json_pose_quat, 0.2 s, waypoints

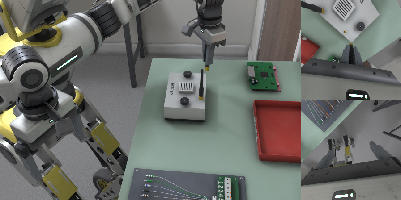R 301 -221 213, 0 0 -100, 0 -100 0, 110. L 352 343 116, 0 -1 -100, -83 56 0, 11. Base. Camera 733 -459 725, -46 60 -66, 82 56 -7
{"right": {"position": [0.301, -0.221, 0.213], "rotation": [0.000, -1.000, 0.000, 0.000], "gripper": 0.110}, "left": {"position": [0.352, 0.343, 0.116], "rotation": [0.001, 0.469, -0.883, 0.002], "gripper": 0.011}, "base": [0.000, 0.000, 0.000]}

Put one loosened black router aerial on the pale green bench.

{"left": {"position": [0.348, 0.377, 0.105], "rotation": [0.002, 0.258, -0.966, 0.002], "gripper": 0.007}}
